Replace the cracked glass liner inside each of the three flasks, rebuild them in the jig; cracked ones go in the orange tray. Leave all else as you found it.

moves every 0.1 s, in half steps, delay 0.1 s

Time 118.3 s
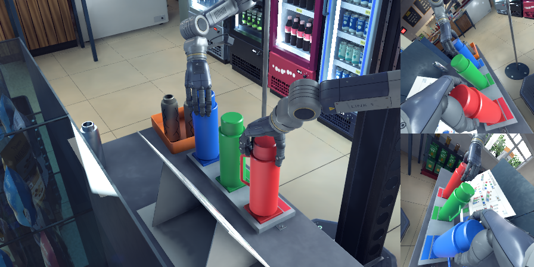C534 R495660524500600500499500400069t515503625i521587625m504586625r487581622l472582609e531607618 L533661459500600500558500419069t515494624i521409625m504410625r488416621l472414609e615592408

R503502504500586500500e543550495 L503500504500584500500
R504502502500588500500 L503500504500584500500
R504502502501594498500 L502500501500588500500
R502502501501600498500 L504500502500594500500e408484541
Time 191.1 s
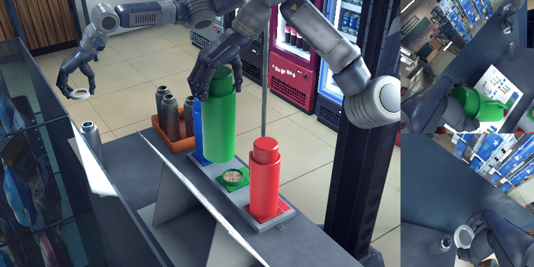C534 R402644524500600500403500477050t515514624i521580625m503579625r488573622l472590609e495602571 L504607449501600500598499521069t515496625i521412625m505412625r487417622l472416609e582607427

hold
hold
hold
hold
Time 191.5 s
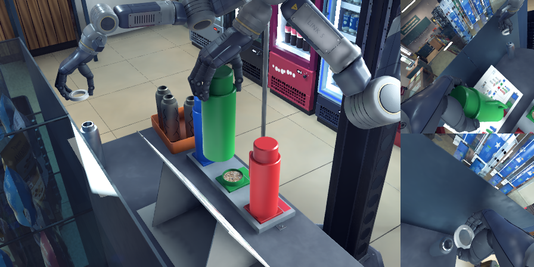C534 R401644523500600500403499476050t515514624i521580625m503579625r488573622l472590609e494602571 L504607449500600500598500521069t515496625i521412625m505412625r487417622l472416609e581607427

hold
R506512499t499517497i500490499m501493498
R510530500t499519497i500488499m501492498l500499500
R512552501t500520497
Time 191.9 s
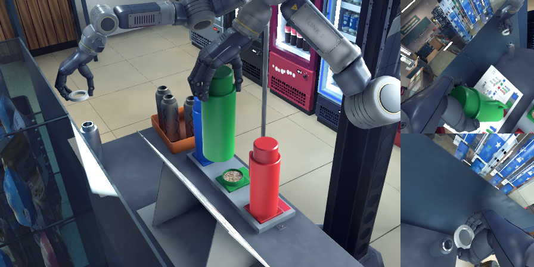C534 R401645523500600500403499476050t515514624i521580625m503579625r488573622l472590609e495603571 L504607449500600501598500521069t515496625i521412625m505412625r487417622l472416609e581607427

R508568499
R507574497l500498500
R506568499
R503550500
